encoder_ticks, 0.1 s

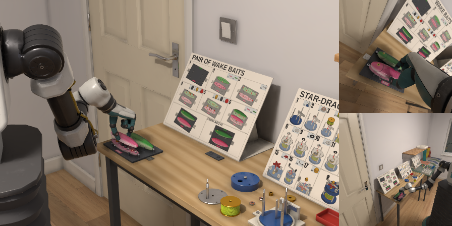R joints 21 12 74 -24 -79 66, 509 -418 62, 1 -2 -100, 38 -93 2, 15, tips 15 25 124, 15 66 125, 7 45 62, -10 43 56, -22 42 51. Torso joints 443. Base. Camera -1195 -222 837, 91 -19 -38, -22 -98 -2
2291,2179,2886,1775,1150,2804,15,15,25,124,15,66,125,7,45,62,-10,43,56,-22,42,51,443,0,0,2048

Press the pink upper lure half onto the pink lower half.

2291,2177,2862,1769,1168,2825,1,16,35,122,16,57,123,7,46,62,-10,43,56,-22,42,51,443,0,0,2048
